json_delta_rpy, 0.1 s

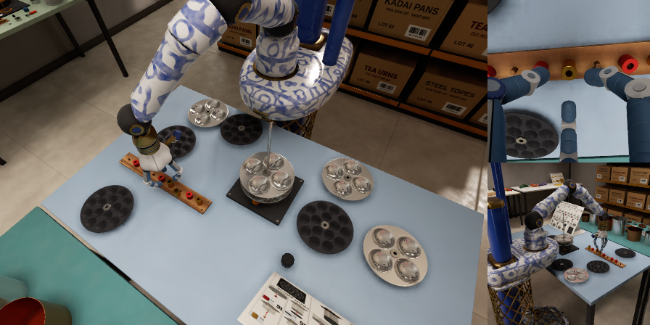R 563 -110 848, -1 0 -100, 58 82 -1, 41, tips 0 -31 146, 24 14 146, -24 14 146. Base. Camera 783 338 1515, -48 -33 -82, -53 85 -3

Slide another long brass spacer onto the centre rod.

{"arm": {"grip": 0.31}}
